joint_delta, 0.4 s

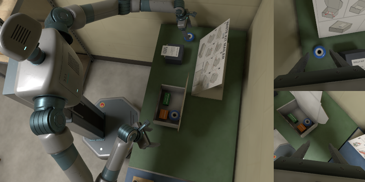R joints 12 45 -35 138 31 -96 31, 449 -251 199, 37 6 -93, 39 -91 9, 82. L joints 43 40 -44 57 59 -65 -11, 717 475 71, 25 -7 -97, -27 -96 0, 90. Torso joints 912. Camera 573 -472 1483, -15 36 -92, 98 -3 -17

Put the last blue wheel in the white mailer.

L498481499460499523480516
